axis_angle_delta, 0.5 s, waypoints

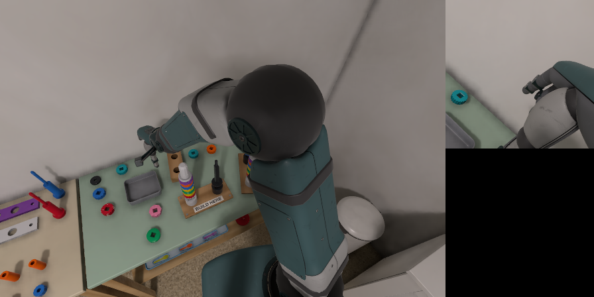R 497 358 222, 11 23 -97, 86 46 21, 72, tips 15 -12 123, 15 105 124, 6 43 74. Base. Camera 15 164 801, 62 -8 -78, -12 -99 0

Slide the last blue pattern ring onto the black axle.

position: 0.0 0.0 -4.4; gripper: 7.1; thumb: -0.1 0.0 0.0; index: 0.0 0.1 0.0; middle: 0.0 0.0 0.0
base: 0.0 0.0 0.0
